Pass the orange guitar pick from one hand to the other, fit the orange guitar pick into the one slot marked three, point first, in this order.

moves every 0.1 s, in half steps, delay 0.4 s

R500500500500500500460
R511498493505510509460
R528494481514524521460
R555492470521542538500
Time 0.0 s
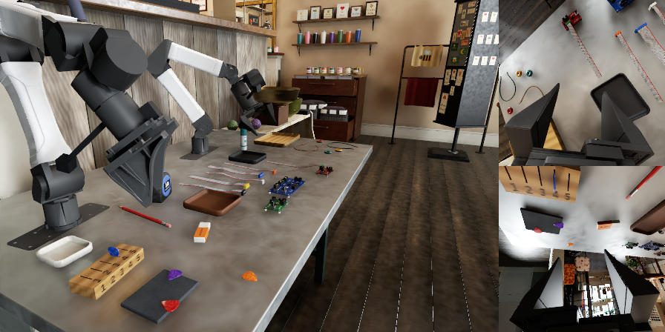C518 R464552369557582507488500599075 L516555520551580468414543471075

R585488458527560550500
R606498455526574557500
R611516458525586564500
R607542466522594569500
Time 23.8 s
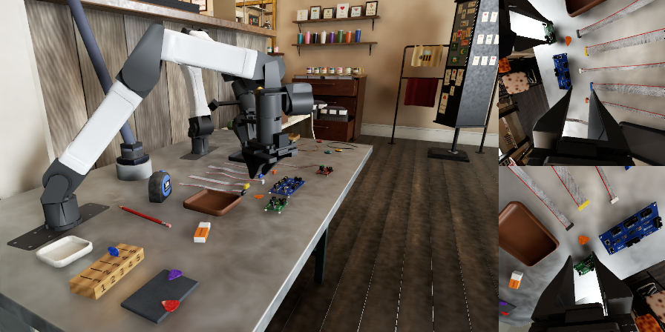C518 R504562430500599511578493563035 L500556468531583455450555567033

R409462470528520427500 L522526374554496536500
R406482476526518423500 L498564391564496539500
R409502483523516424500 L479598411571496539500
R422520488521514429500 L465620441571496537500
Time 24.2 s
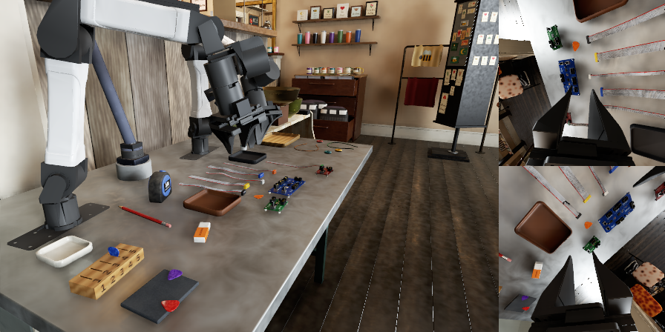C518 R492547423526595519579468552035 L506552456525589462448546572033

R439530492517510437500 L460630467566496530500
R464528494514508447500 L460630499554496523500
R484520497511506458500 L469616519
R497506500 L482574522522494508500
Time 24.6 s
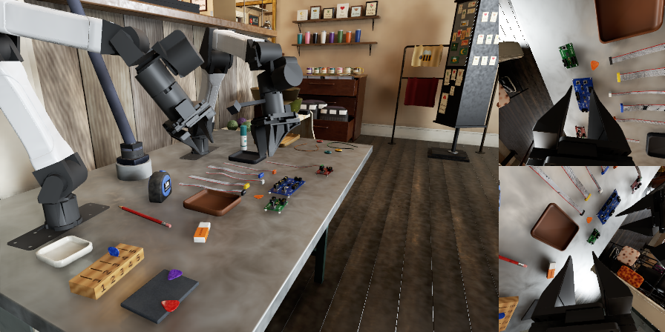C518 R475546419553581523570442542035 L511556434514596478444526579033

L497532513507496501500
R510492503 L503512505500496497500
L506502499
hold
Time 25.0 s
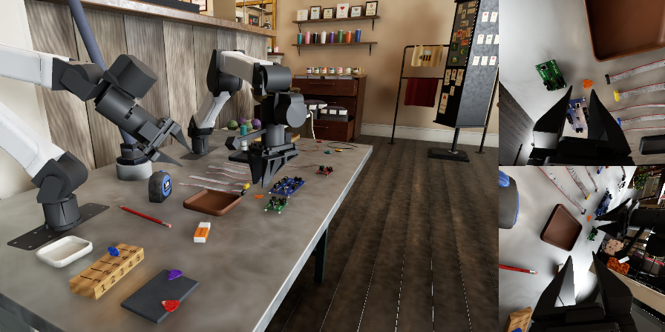C518 R467552417570568524558427536035 L506573430504600499443503582033

hold
L504502501499502494500
L505516507503506497500
L504522511504506495500
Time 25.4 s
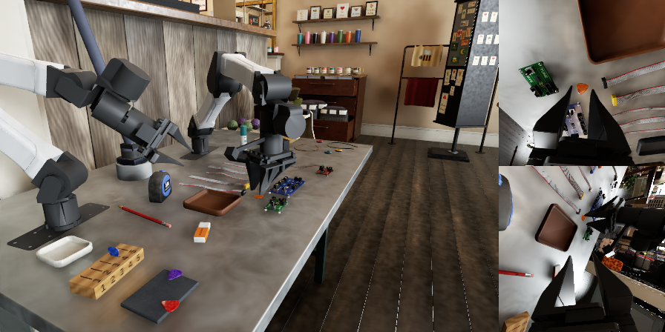C518 R467551418574563524554423535035 L505576432502600502442499581033

L506524512504508495500
L507522511
L507520508
L506522505503506497500
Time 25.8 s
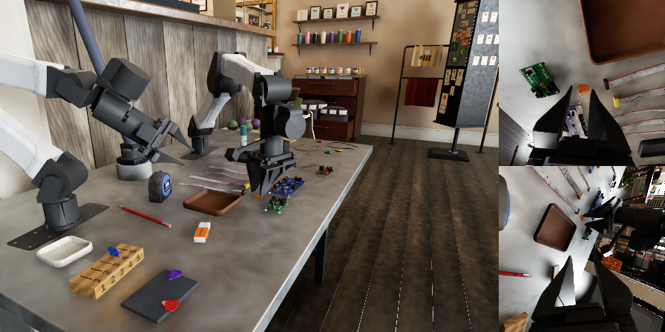C518 R468551417574562524553423535035 L506577432503600502442500582033

L504532508506504499500
L504540508
L502544510507502501500
hold
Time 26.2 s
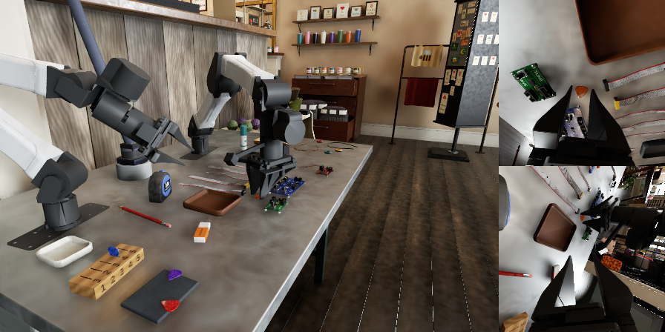C518 R468551417574562524553423535035 L506580433503600504444499583033

L502544510
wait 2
L497552510510502503497
L494558513512500507500
L492560517514500508497
hold
L492558517514500508497
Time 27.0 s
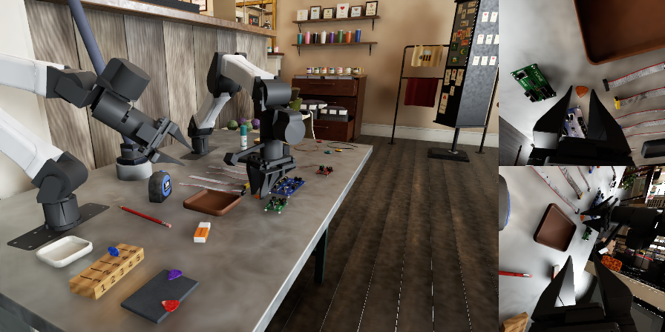C518 R468551417574562524553423535035 L506580433503600504445499583033

hold
L491558518515500507497
hold
hold
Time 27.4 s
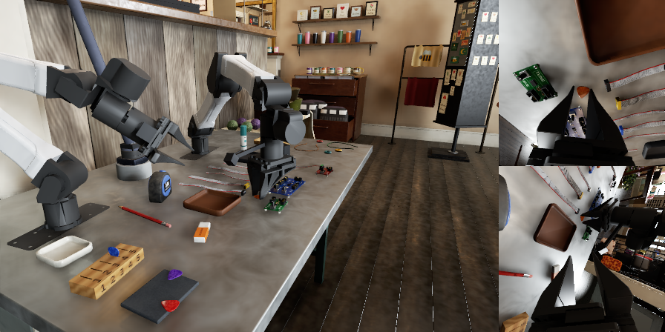C518 R468551417574562524553423535035 L506580433504600503444500583023

R529502503509498492481 L494530511507500503500
R560500505517496485500 L497506503502500501500
R599496508523494472500 L497496500498500499500
R632488514530490457500 L500488500497500497500
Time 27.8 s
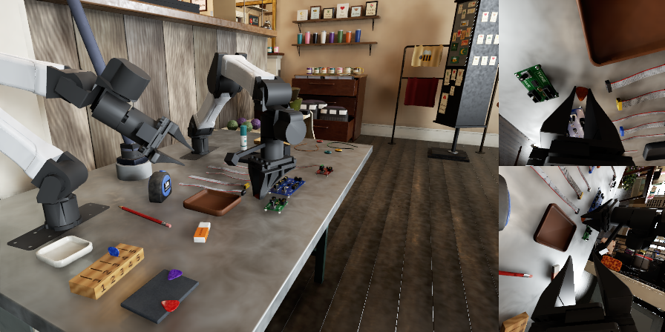C518 R468551417574562524553423535035 L506580432503600502444500583021

R648476524535484438500 L501478498495500496500
R653466533537480422500 L503474500
R647446544533480414500 L502486507500500500500
R635430552528482412500 L500494513507498503500
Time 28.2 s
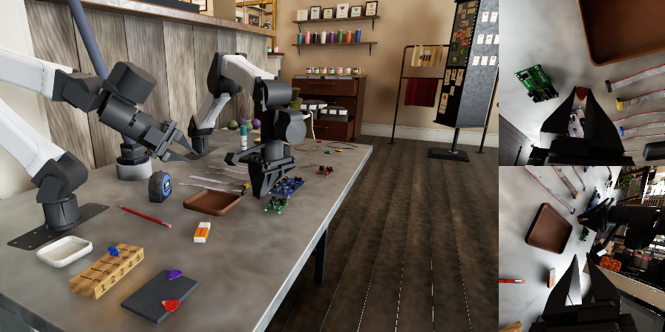C518 R473552417576560527552420531016 L506580432503600502444500583021

R614422559519486423500 L500472510505500504500
R594424558 L482444493498506506500
R571422552 L465420477482502516500
R560428538 L459410475466494526500
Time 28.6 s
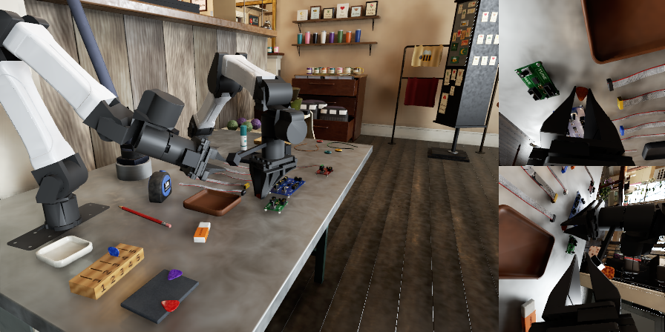C518 R491557421582542539536409521016 L508580433504600502442501582021

R549440519504504470500 L460410483454486538500
R541456507 L465402492444480547500
R533472501 L471390495434476550497
L482382491427474549496
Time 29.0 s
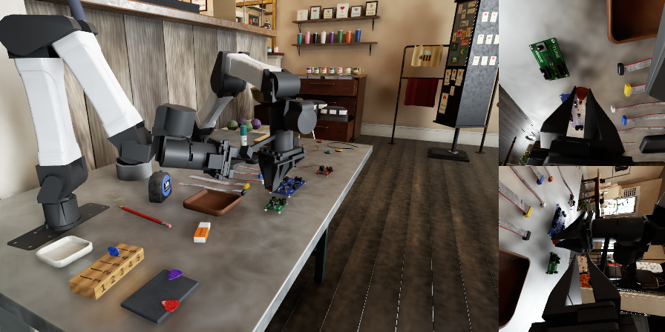C518 R500554429585522547516403518016 L513575434506600501438503578021

L490386490425472545500
L499398492432474540497
L500422490446480529500
L501442486461488520497
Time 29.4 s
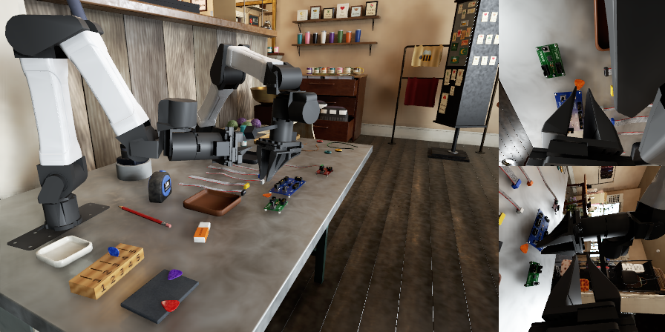C518 R504548431587513547506402517016 L510567435490598485430504572016

L497456482
L497466485481498505497
L496472489
L497476495490498502497
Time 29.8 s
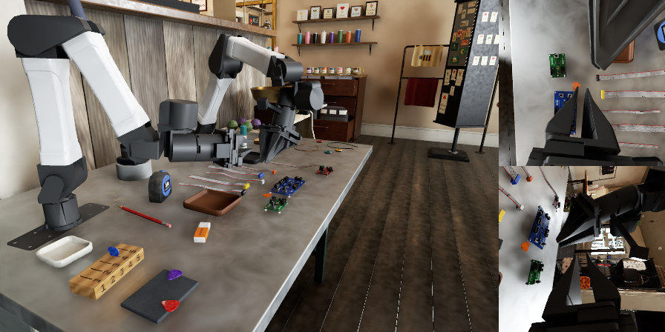C518 R504548431588514546507402517016 L509558437477589461422507562010

hold
hold
R500500500500500500500 L500500500500500500500
hold
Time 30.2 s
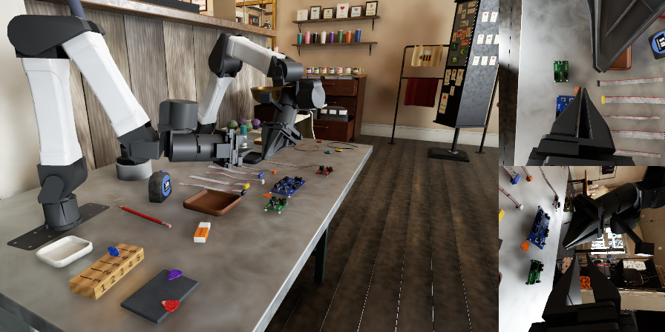C518 R504548431588514546507402517016 L510555435475585454421509560000

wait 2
L502500501
R497494487497504503500 L501510498508504493533
R490480458490510510500 L501532496524512486500
R472470433484516520500 L505554494541520474500
R442468412478518534500 L511572493560530461500
R419474409478518544500 L507588501572536452500
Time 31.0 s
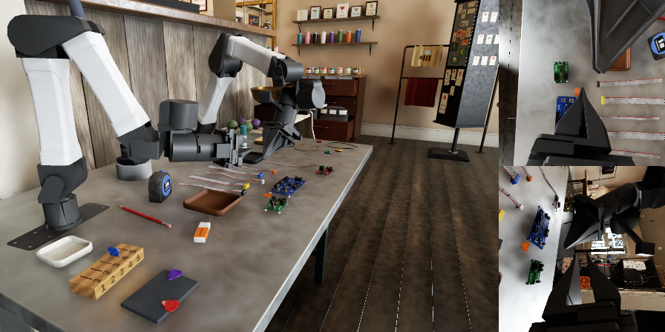C518 R504548431588514546507402517016 L509555435475585454421509560000

R405498423480516551500 L503594518579540450500
R402524444486510556500 L502596535576536453500
R408542464490506554500 L505602545564530462500
R427544479494502546500 L509592543549522471500
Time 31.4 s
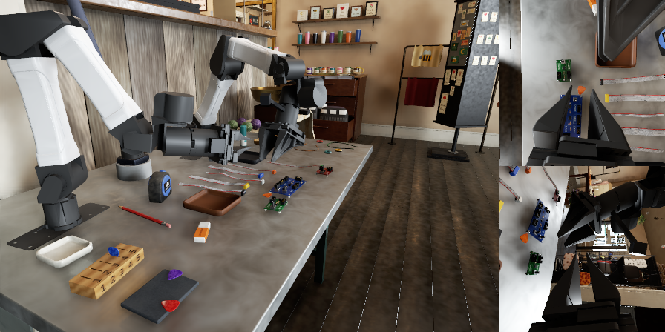C518 R502545425590518541510403520016 L511557432479590461424510564033

R448532491 L510564536530514478500
L512538523
L509522515509506489500
R490494500
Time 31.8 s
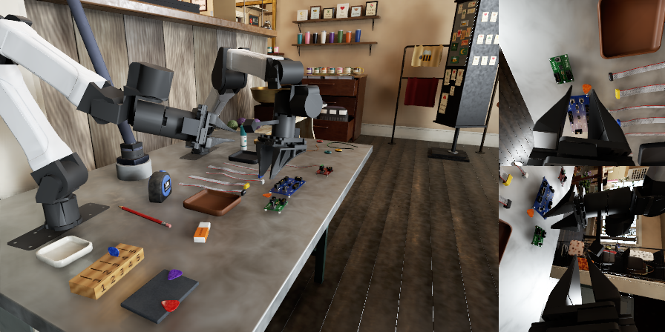C518 R493540415590532531524407526016 L510567430495599488436506577033

R496486499500498500500
hold
L502506501
L503514505
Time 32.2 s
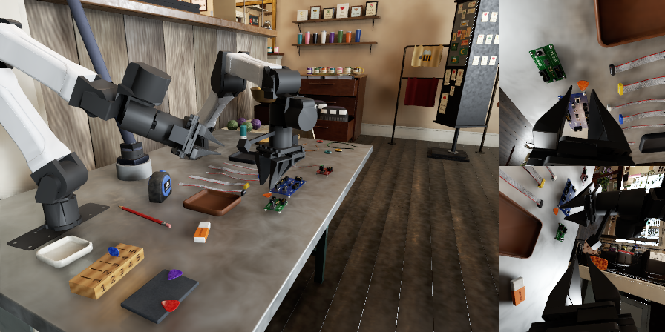C518 R487546413584545530538412527016 L511574434502600500440501580033

L504522508503504497500
L505524509
L505520507
L505516504
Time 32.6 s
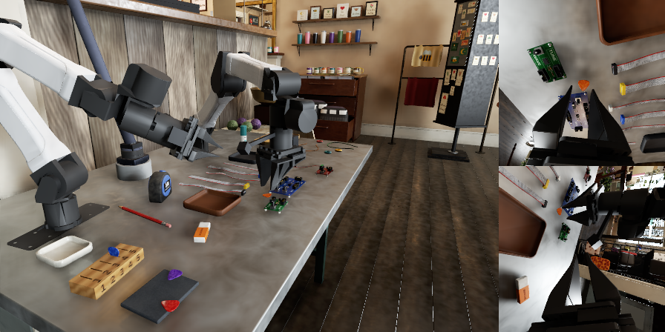C518 R486547413583547530540412527016 L512574434503600501440502580033

L504514501500504497500
L504508501
L507502498498504496500
hold
